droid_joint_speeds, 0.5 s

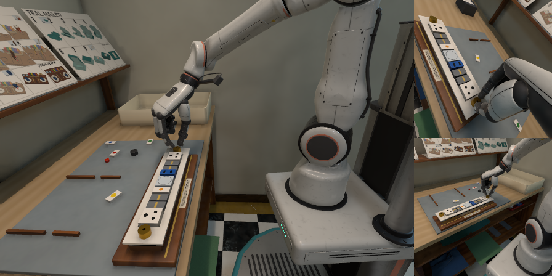R joints 34 -6 124 26 61 -103, 485 -132 96, 1 0 -100, 88 48 0, 0, tips 22 51 177, 23 82 178, 9 61 106, -14 57 94, -30 56 85. Torso joints 362. Base. Camera 371 519 429, 1 -90 -45, -100 2 -6

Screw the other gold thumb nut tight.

[0.00, 0.02, 0.03, 0.04, -0.04, -0.03, 1.00, 0.000, 0.000, 0.000, 0.000, 0.000, 0.000, 0.000, 0.000, 0.000, 0.000, 0.000, 0.000, 0.000, 0.000, 0.000, 0.000, 0.000, 0.000, 0.000]
